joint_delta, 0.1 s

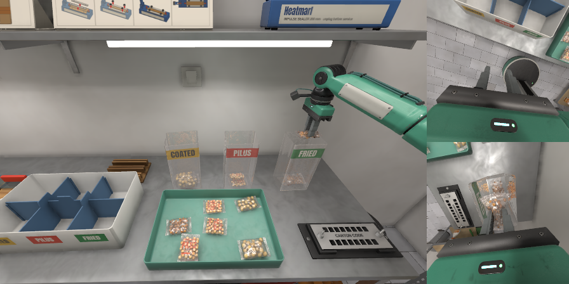R joints 96 56 -82 75 89 -103 -65, 658 -472 1087, 0 -1 -100, 100 -10 0, 20. L joints 135 101 -101 133 103 -113 36, 329 471 1125, 15 0 -99, 2 -100 0, 36. Torso joints 628. Base. Head -9 34. Camera 141 -13 1437, 81 -12 -57, -15 -99 0

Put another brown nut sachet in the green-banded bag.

R472509482515497544505499 L497504496503494505498500 T505 B500500500
